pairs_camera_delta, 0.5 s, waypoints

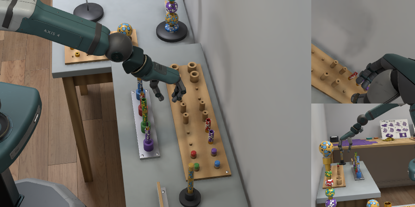R 34 -20 1474, 8 68 73, 100 -6 -6, 21, tips 15 29 124, 24 65 126, 6 65 125. Base. Camera 1210, -2 -68 -73

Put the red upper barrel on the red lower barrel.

position x=+103 y=+43 z=+39 rotation rx=-0.2 ry=-2.3 rz=+2.4 grip=+1 thumb thumb_x=+0 thumb_y=+0 thumb_z=+0 index index_x=+0 index_y=+0 index_z=+0 middle middle_x=+0 middle_y=+0 middle_z=+1 | base forward=+0 left=+0 turn_left=+0.0
